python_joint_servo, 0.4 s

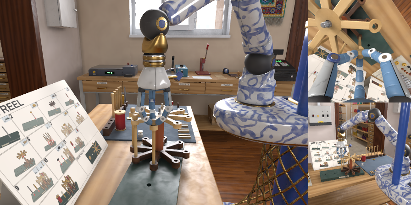R joints -49 36 -13 85 9 59 -67, 463 341 191, 1 1 -100, -18 98 1, 10, tips 0 -13 146, 13 7 146, -10 6 146. Torso joints 584. Base. Camera 419 904 405, 7 -96 -28, -100 -7 0
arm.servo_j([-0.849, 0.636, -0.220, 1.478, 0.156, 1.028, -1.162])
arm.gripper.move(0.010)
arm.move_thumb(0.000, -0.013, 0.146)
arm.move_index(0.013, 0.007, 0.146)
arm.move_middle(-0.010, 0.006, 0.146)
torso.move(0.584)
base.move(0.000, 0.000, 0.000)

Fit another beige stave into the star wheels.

arm.gripper.move(0.014)
arm.move_thumb(0.000, -0.015, 0.146)
arm.move_index(0.014, 0.008, 0.146)
arm.move_middle(-0.012, 0.007, 0.147)
